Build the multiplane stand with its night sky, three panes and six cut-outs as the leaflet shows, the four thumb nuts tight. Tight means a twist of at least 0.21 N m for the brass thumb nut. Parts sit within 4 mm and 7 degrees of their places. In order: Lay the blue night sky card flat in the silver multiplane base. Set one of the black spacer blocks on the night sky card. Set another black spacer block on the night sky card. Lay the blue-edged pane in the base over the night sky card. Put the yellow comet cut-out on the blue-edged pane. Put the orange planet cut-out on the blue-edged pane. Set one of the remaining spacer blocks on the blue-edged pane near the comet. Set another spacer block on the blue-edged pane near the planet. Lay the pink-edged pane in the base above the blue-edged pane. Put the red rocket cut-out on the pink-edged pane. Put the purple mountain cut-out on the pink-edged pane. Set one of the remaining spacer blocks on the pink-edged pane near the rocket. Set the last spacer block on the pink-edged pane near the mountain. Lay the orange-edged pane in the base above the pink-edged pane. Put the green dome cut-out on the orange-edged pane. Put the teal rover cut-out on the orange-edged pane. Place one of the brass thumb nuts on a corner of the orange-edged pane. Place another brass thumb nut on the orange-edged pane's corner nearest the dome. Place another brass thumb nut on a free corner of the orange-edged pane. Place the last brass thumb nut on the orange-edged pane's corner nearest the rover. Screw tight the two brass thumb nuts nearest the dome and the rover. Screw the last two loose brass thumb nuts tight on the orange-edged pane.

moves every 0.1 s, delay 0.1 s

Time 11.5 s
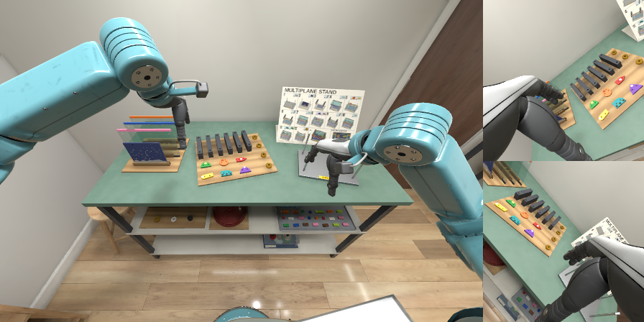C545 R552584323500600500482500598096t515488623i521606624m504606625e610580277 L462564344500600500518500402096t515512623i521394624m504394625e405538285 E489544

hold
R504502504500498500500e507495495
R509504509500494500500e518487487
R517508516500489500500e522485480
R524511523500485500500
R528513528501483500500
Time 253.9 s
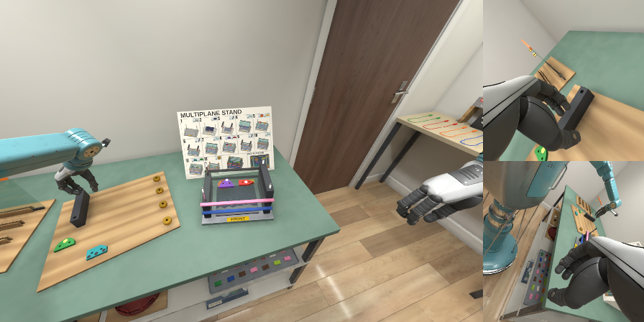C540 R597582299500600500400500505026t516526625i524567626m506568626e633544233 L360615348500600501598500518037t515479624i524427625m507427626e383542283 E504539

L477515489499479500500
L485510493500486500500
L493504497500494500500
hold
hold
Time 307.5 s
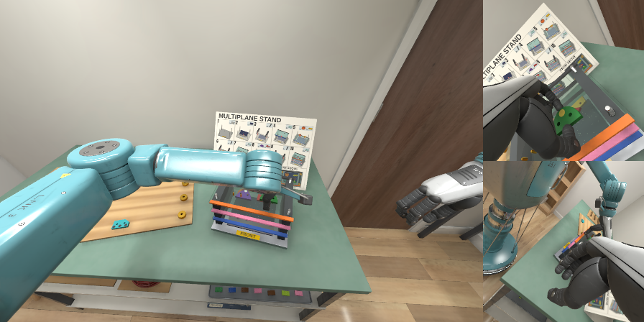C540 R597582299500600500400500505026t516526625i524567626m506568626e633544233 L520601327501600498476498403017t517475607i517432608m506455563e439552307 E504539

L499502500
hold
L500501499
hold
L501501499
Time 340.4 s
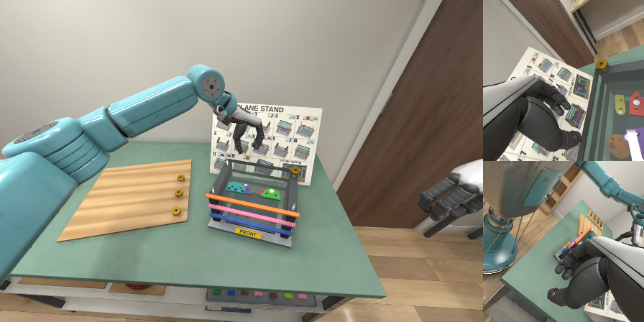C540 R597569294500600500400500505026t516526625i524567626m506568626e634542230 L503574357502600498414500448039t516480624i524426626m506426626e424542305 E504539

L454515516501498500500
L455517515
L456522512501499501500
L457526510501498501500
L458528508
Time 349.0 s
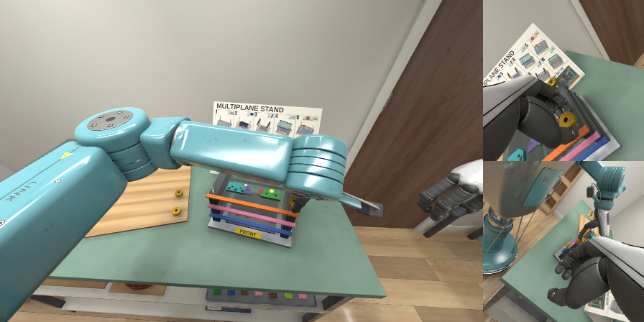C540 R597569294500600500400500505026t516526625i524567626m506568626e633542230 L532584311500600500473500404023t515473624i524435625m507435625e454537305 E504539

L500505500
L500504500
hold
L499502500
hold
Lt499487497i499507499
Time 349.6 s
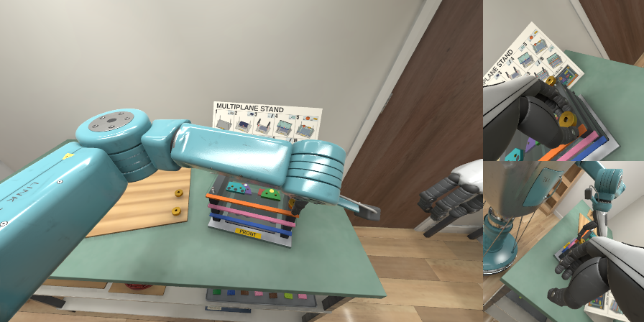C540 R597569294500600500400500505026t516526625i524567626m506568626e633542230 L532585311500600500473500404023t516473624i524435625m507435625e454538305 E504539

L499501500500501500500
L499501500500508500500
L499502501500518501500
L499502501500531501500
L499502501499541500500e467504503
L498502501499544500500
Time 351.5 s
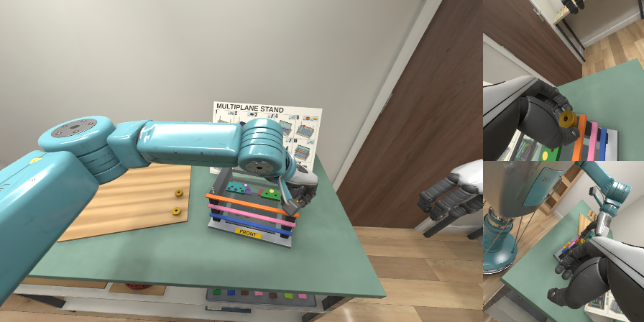C540 R597570294500600500400500505026t516526625i524567626m506568626e634542230 L532586311500600500412500452027t516475624i525432626m507433625e437541307 E504539

Lt499505500i499492499m500494500
Li499495499
Li500499500
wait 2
L500497500
L498486502
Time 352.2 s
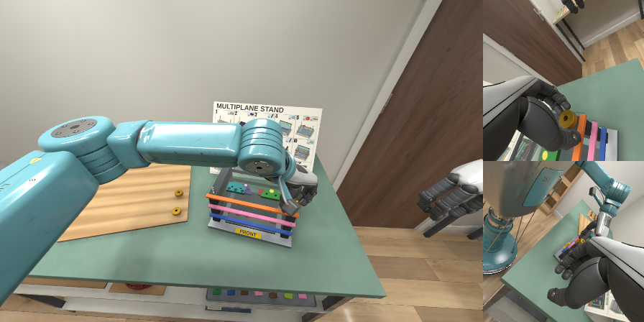C540 R597570294500600500400500505026t516526625i524567626m506568626e634542230 L532586311500600500412500452039t515480624i524426626m507426625e437541307 E504539

L495473506
L485469518498498500500
L475472529497497501500
L469476533497497501500
L466480532498498500500e474492496
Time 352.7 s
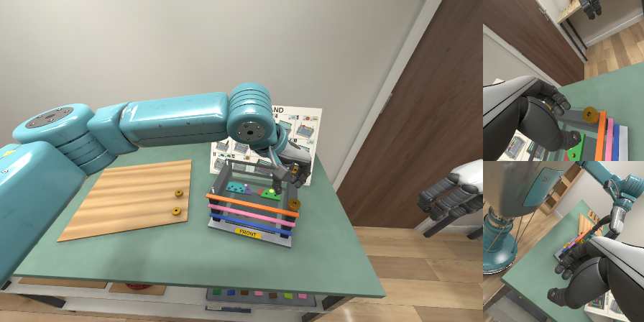C540 R597570294500600500400500505026t516526625i524567626m506568626e633542230 L526574319500600498413499450039t515480624i524426626m507426625e432536306 E504539

L462488528499498500500e469495494
L457496524
L453503521501499500500
L451510518502499500500
L451512516502499500500
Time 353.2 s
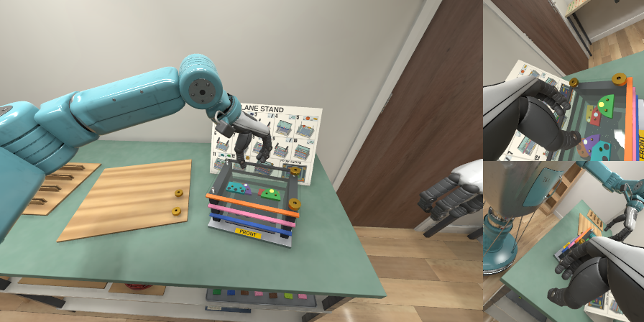C540 R597569294500600500400500505026t516526625i524567626m506568626e634542230 L504569333500600496415498448039t515480624i524426626m507426625e415536303 E504539

L451512516
L451513515501499500500
L453516515502499500500e469507481
L456521514
L458524512501499501500
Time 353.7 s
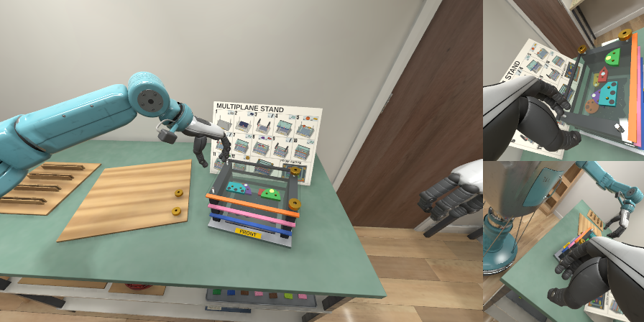C540 R597569294500600500400500505026t516526625i524567626m506568626e634542230 L478576342501600500416501446039t515480624i524426626m507426625e396542294 E504539

L460529511500498501500
L463533510500498500500
L466538508500498500500
L468541507
L469543507500498501500
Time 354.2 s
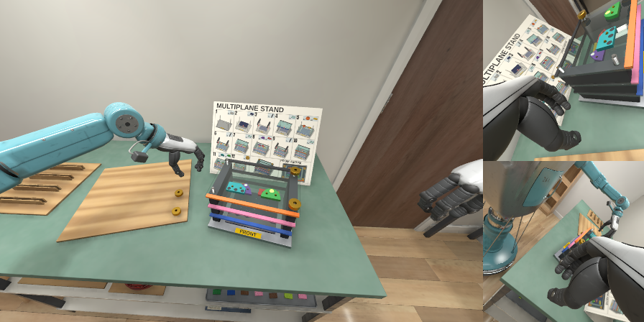C540 R597569294500600500400500505026t516526625i524567626m506568626e634542230 L455595348500600500417501444039t515480624i524426626m507426625e385551284 E504539

L471543506
L475537504500499500500
L481528503500499500500e497506495
L490515502
hold
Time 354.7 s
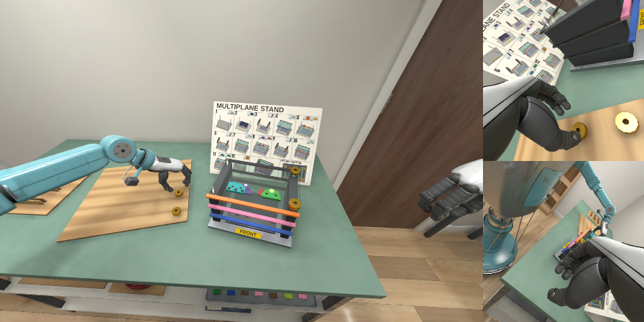C540 R597569294500600500400500505026t516526625i524567626m506568626e634542230 L443613351500600500418500442039t515480624i524426626m507426625e383556280 E504539

hold
hold
L500509500
L500518500
L500519500
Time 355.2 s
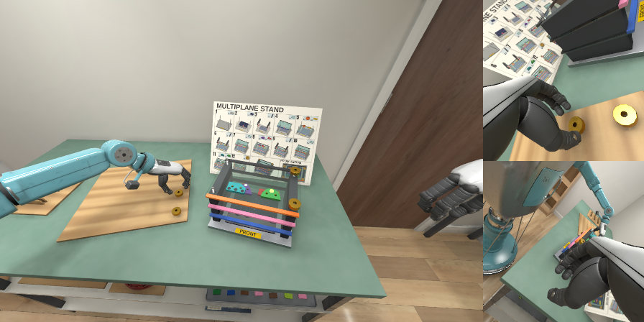C540 R597569294500600500400500505026t516526625i524567626m506568626e633542230 L442617351500600500418500442039t515480624i524426626m507426625e383557280 E504539

L500513501
L500507500
hold
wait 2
Lt500495500i500506500m500505500
hold
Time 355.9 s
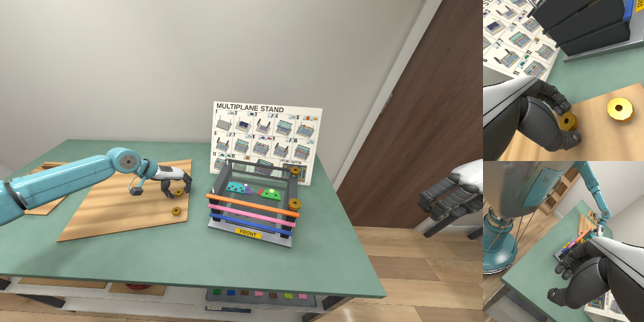C540 R597569294500600500400500505026t516526625i524567626m506568626e634542230 L442621351500600500419500442039t515480624i524426626m507426625e384559280 E504539

Li500506499m500505500
Lt500496500i500506499m500505500
Li500505500m500505500
Lt500499500m500505500
Li499500500m499500500
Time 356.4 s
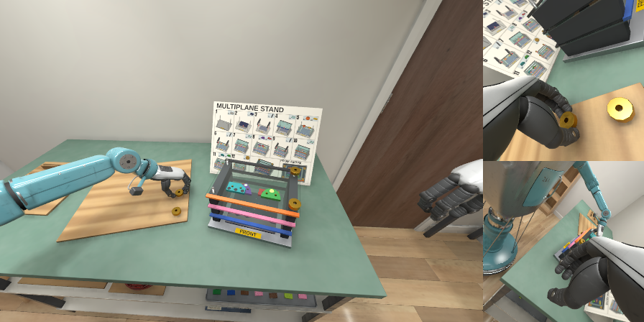C540 R597569294500600500400500505026t516526625i524567626m506568626e634542230 L442621351500600500419500442026t515475624i524434625m507434625e384559280 E504539

Lt500494499i499501499m500501499
Lt501488497i499503498m500503498
Lt501486496i499506498m500505498
Lt501488497
L500500500m500506498
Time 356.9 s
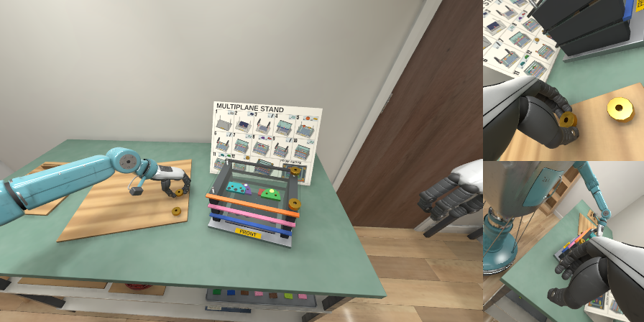C540 R597569294500600500400500505026t516526625i524567626m506568626e634542230 L442621351500600500419500442023t515473624i523434625m507435625e384559280 E504539

Li499507498
hold
hold
L501492500500499500500
L504482500500498500500
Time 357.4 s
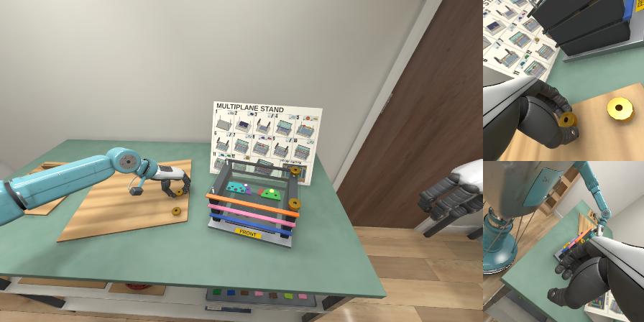C540 R597569294500600500400500505026t516526625i524567626m506568626e634542230 L442621351500600500419500442023t516473624i523435625m507435625e384559280 E504539

L513470502500495500500
L522462503500491500500
L527457503500488500500
L529458504500487500500
L533460504500487500500e515482518
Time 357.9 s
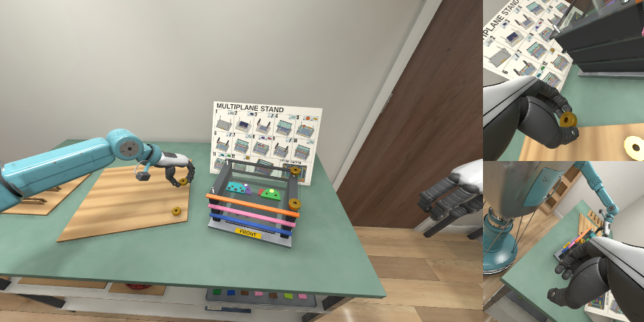C540 R597569294500600500400500505026t516526625i524567626m506568626e633542230 L450605352500600500426500432023t516473624i523435625m507435625e385554283 E504539

L536463504500486500500
L539466504500485499500
L541470504500484499500
L544476505500482499500
L546482505500480500500
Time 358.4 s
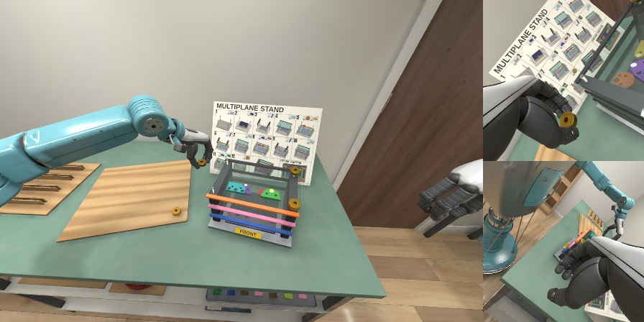C540 R597569294500600500400500505026t516526625i524567626m506568626e634542230 L470586354500600500447500415023t516473624i523435625m507435625e396546294 E504539

L541488503500482500500t499489497i500506499
L532493501500486500500e533490514
L517497500500492500500
hold
hold
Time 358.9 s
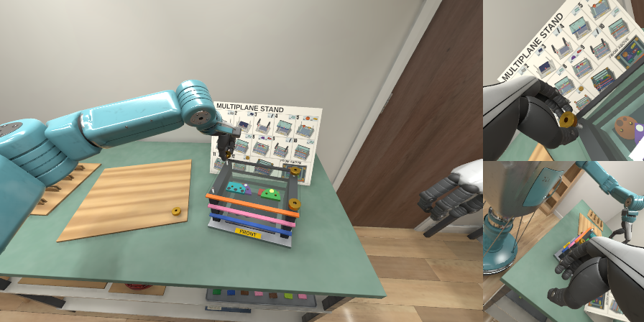C540 R597569294500600500400500505026t516526625i524567626m506568626e633542230 L489580355500600500473500404023t514473624i524435625m507435625e415541303 E504539

hold
hold
hold
Lt501489497m499506498
hold
hold
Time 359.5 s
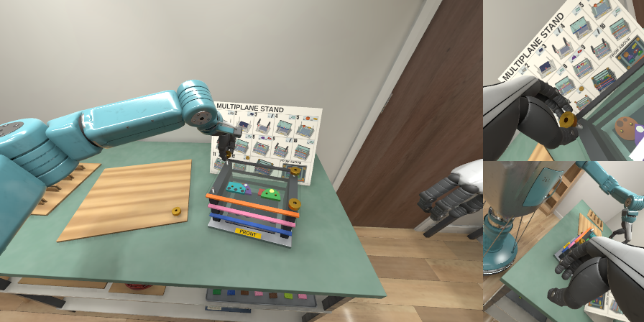C540 R597569294500600500400500505026t516526625i524567626m506568626e634542230 L489580355500600500473500404023t514473624i524435625m507435625e415541303 E504539

L500504500
L500508500
L500507500
L500504500
L500502499
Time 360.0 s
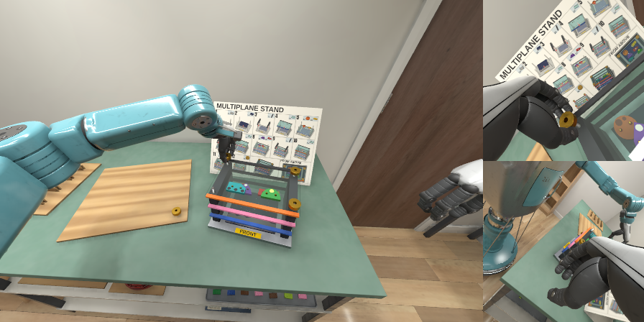C540 R597569294500600500400500505026t516526625i524567626m506568626e634542230 L489582355500600500473500404023t514473624i524435625m506435625e415542303 E504539

L500502499
L500502499
L501502500
L500501501
L500501501t502489498
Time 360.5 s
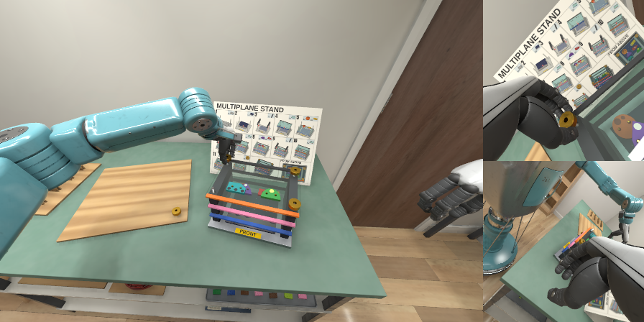C540 R597569294500600500400500505026t516526625i524567626m506568626e634542230 L489583355500600500473500404023t515473624i524435625m506435625e414543303 E504539

L499503500
L500505500
L500505500
L500504500
hold
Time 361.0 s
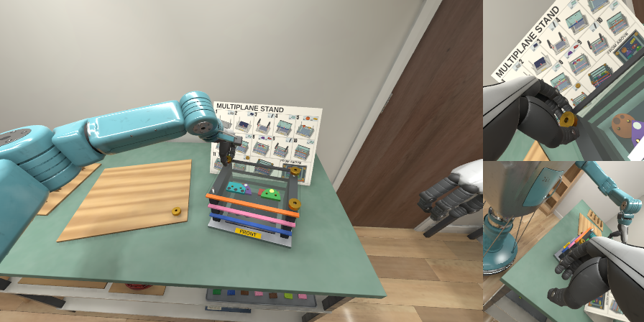C540 R597569294500600500400500505026t516526625i524567626m506568626e634542230 L489585355500600500473500404023t516473624i524435625m506436625e414544303 E504539

hold
L500502500500508500500
L500502500500518500500
L499503500499531500500t499488497m500504499
L499503500499541501500
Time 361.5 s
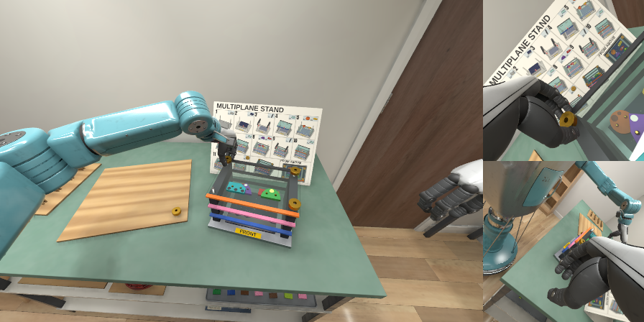C540 R597569294500600500400500505026t516526625i524567626m506568626e634542231 L489585355500600500456500410022t516473624i524436625m506436625e413544302 E504539

L499503500500543500500
L499503501500539499500
L499502501500525500500
hold
L500502501500502500500
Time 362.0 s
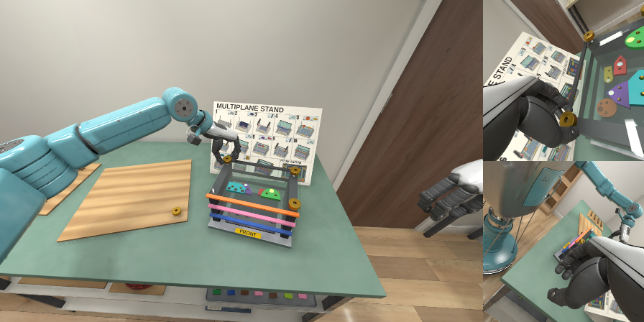C540 R597569294500600500400500505026t516526625i524567626m506568626e634542231 L489585355500600501412500452022t516473624i524435625m506435625e411548301 E504539

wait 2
Lt499491498i499505499m500504499
Lt500497500i500502500m500501500
Lt500501500i500499500m500499500
L499503500t500501500i500498500m500498500
Lt500501500i500498500m500498500
Lt500502500i500498500m500497500
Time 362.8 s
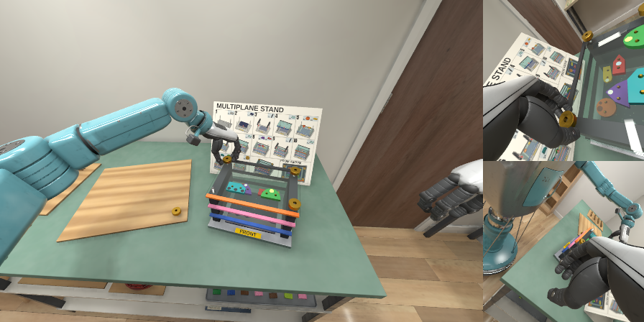C540 R597569294500600500400500505026t516526625i524567626m506568626e633542230 L489586355500600500412500452026t516475625i525433625m506434625e411548301 E504539

Lt500505500i500494500m500494500
Lt499505500i499494500m500494500
Lm500495500
hold
Li500499500
hold
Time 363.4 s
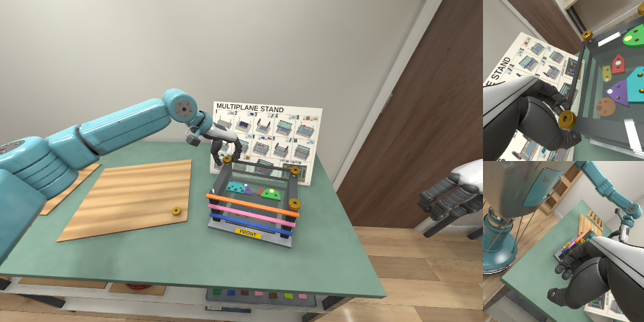C540 R597569294500600500400500505026t516526625i524567626m506568626e634542230 L488586355500600500412500452039t515480625i524426625m506426625e411548301 E504539

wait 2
L500498500
L497487500e498490500
L491476499499499500500
L474480495499498499500
L459492491499497499500
L457507486499497499500
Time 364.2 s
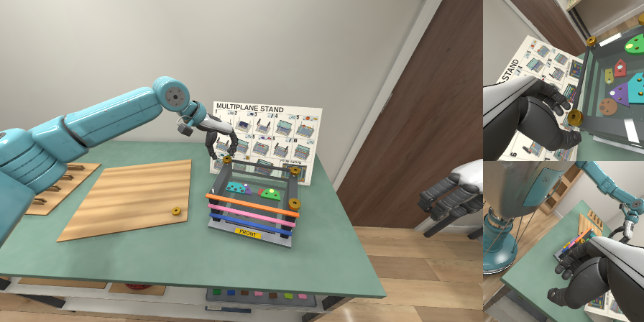C540 R597569294500600500400500505026t516526625i524567626m506568626e633542230 L483579354501600500413500451039t515480625i524426625m506426625e407544300 E504539

L465521481500497500500
L473532477501496501500
L476539474501496501500e470511474
L474541475500497501500
L471540477500498501500
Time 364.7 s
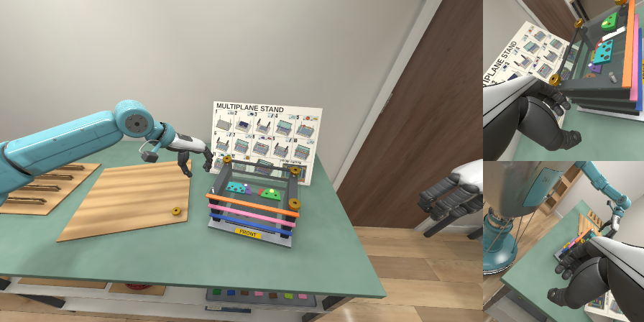C540 R597569294500600500400500505026t516526625i524567626m506568626e633542230 L465591344500600501416501445039t515480625i524426625m506426625e388549287 E504539

L469539479500498500500
L468537480499498500500
L471531483
L478524487499499500500
L488513493
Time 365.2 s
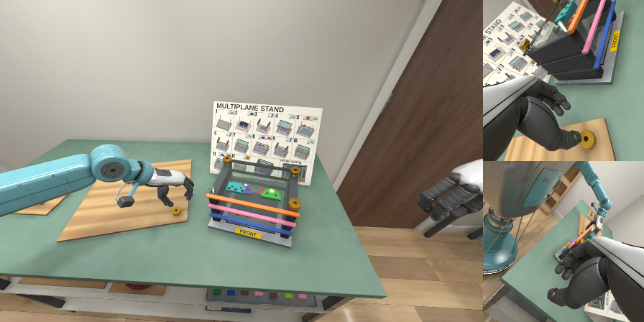C540 R597569294500600500400500505026t516526625i524567626m506568626e634542230 L448611333500600501418500442039t515480625i524426625m506426625e376554272 E504539

L496504498
hold
hold
hold
L500509501
L500518501
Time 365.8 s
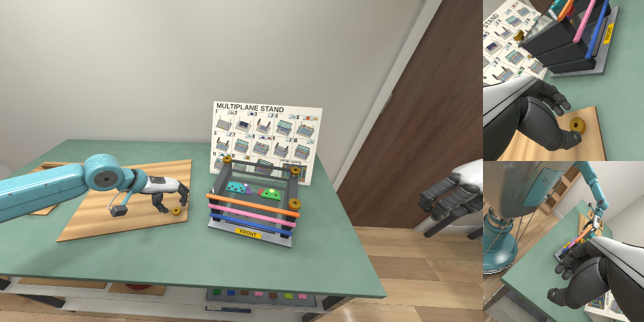C540 R597569294500600500400500505026t516526625i524567626m506568626e634542230 L445614331500600500419500442039t515480625i524426625m506426625e374555269 E504539

L500519500
L500514499
L500507499
L500503500
hold
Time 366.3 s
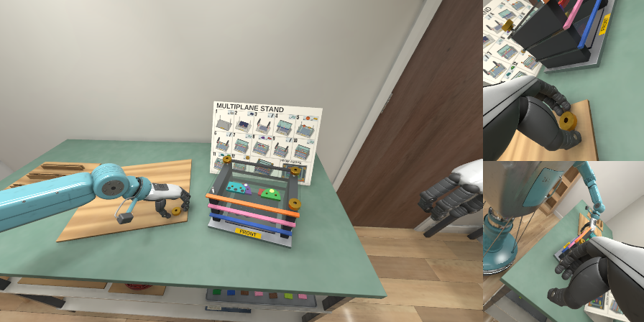C540 R597569294500600500400500505026t516526625i524567626m506568626e634542230 L445621331500600500419500442039t515480625i524426625m506426625e375557269 E504539

hold
Lt500496500i500503500m501502500
Lt500494500i500505500m501504500
Li500505500m500504500
Lt500494500i500505500m500505500
Lt500494500i500505500m500505500
Lt499494499i500505500m500505500
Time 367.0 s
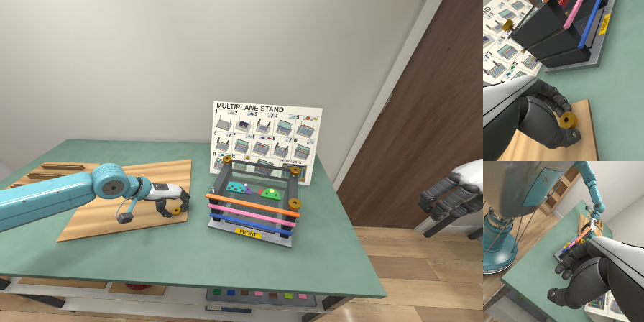C540 R597569294500600500400500505026t516526625i524567626m506568626e634542230 L445621332500600500419500442030t516477625i524432625m506431625e375557270 E504539

Lt500493499i500506500m500505500
Lt500498499i500501499m499500500
Lt500493498i499503499m500501499
Lt501488497i499505498m500503498
Lt501485496i499507498m500506498
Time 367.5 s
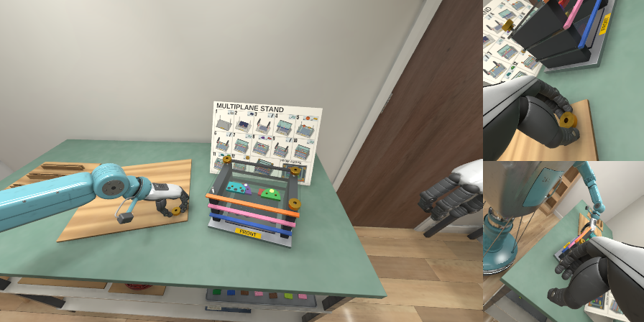C540 R597569294500600500400500505026t516526625i524567626m506568626e633542230 L445621332500600500419500442025t515474624i524435625m506434625e375557270 E504539

hold
Li499507498
Lt501487497
hold
L500499500
L501492501500499500500
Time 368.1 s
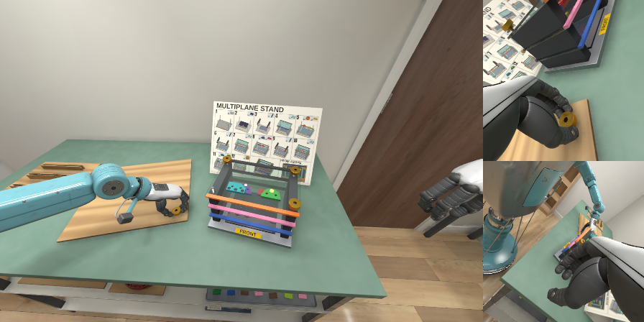C540 R597569294500600500400500505026t516526625i524567626m506568626e634542230 L445621331500600500419500442023t515473624i524435625m506435625e375557270 E504539

L504482502500497500500
L513469504499492500500
L521460507499487500500e507489514
L526455509499484500500e511487520
L527455509499483500500
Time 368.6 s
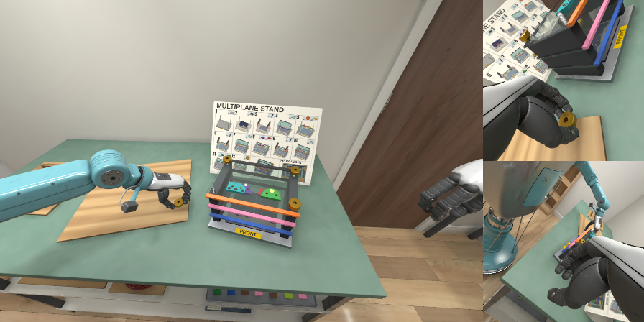C540 R597569294500600500400500505026t516526625i524567626m506568626e634542230 L450609333500600499426499433023t515473624i524435625m506435625e376554273 E504539

L529456510499481500500
L530459511500479500500
R500500500 L531463508501477500500
L531468502502475500500
L531478488502474501500
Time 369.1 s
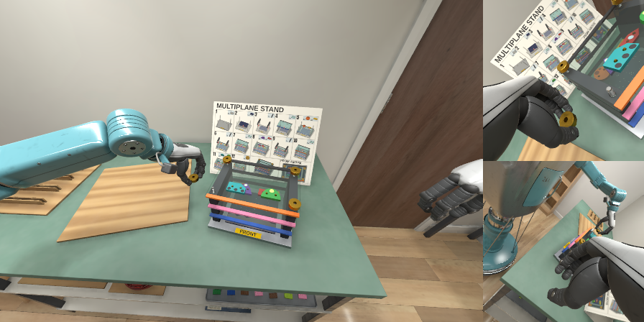C540 R597569294500600500400500505026t516526625i524567626m506568626e634542230 L466587338500600499455499411023t515473624i524435625m506435625e388548287 E504539

L529488475501474500500e536489525
L524495470500477500500
L517498474500482500500
L509500484500490500500
hold
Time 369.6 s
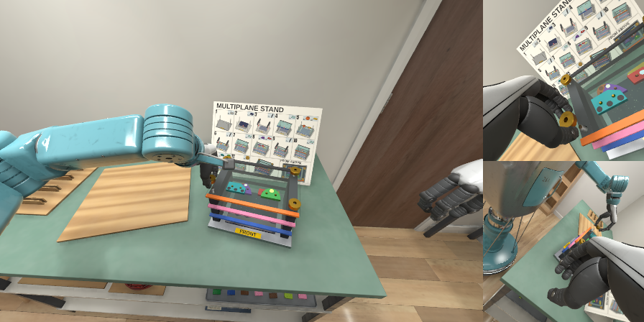C540 R597569294500600500400500505026t516526625i524567626m506568626e633542230 L480580327500600501496501400023t515473624i524435625m506435625e406544299 E504539

hold
hold
L501503501
L501506501
L501506501
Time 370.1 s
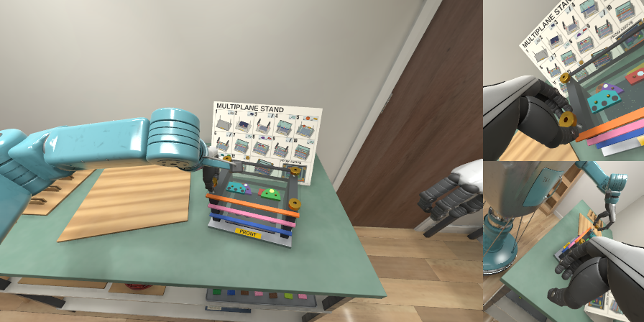C540 R597569294500600500400500505026t516526625i524567626m506568626e633542230 L480581325500600501499501400023t515473624i524435625m506435625e408544300 E504539

L500504501
L500503500
L499502499
L500502499
L501502499
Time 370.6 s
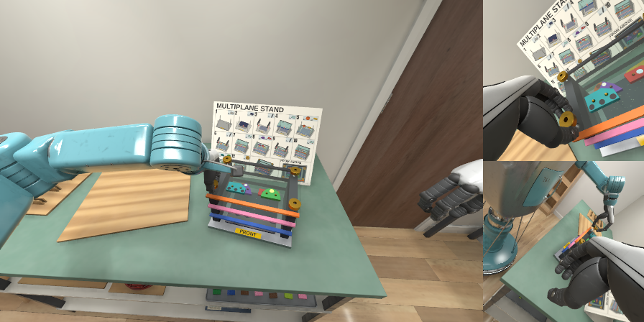C540 R597569294500600500400500505026t516526625i524567626m506568626e633542230 L481583326500600501499501400023t515472624i524435625m506435625e407545300 E504539

L501502501
L500502501
L500503501
L500505500
L500505500
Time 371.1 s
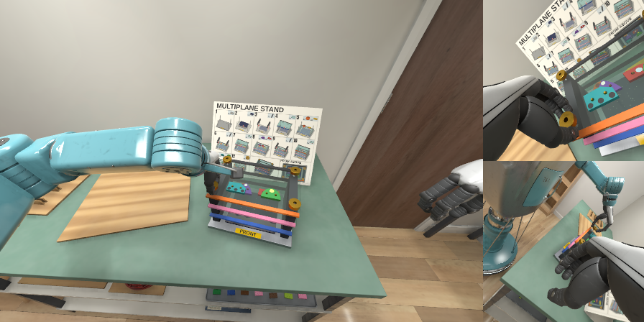C540 R597569294500600500400500505026t516526625i524567626m506568626e634542230 L481584326500600500499500400023t515473624i524435625m506435625e408546300 E504539

L500504500
hold
hold
L500502501499508500500
L500502501499518500500
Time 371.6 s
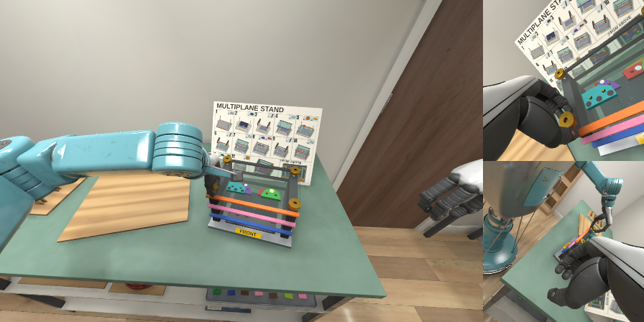C540 R597569294500600500400500505026t516526625i524567626m506568626e634542230 L481585325500600500498500400022t515473624i524436625m506435625e407547300 E504539

L500502500500531500500
L500502500500541500500e469500481
L500502500500544500500
L500502500500540500500
L500501501500524499500
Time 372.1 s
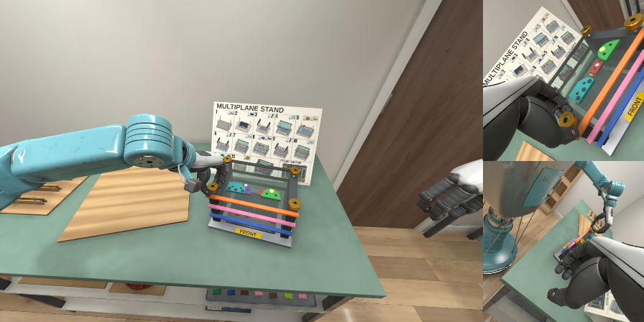C540 R597569294500600500400500505026t516526625i524567626m506568626e634542231 L481586326499600500438500421022t516473624i524436625m506436625e395547293 E504539

L500501501500509499500
hold
hold
Rt500498500i500503500m500502500 Lt500490498i499505499m500503499
Rt500496500i500505500m500504500 L500502500t500497500i500502500m500501500
Lt500501500i500499500m500499500
